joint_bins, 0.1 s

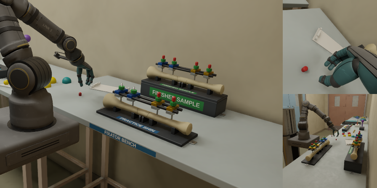R joints 65 -31 87 135 47 18 -10, 408 151 67, 0 -1 -100, 100 0 0, 23, tips 12 22 105, 20 57 105, 6 58 105. Torso joints 528. Base. Camera -392 -775 423, 76 57 -31, 62 -78 7

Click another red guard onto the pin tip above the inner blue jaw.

135 127 139 127 131 124 129 74 128 128 128 128 128 128 128 128 128 128 128 128 128
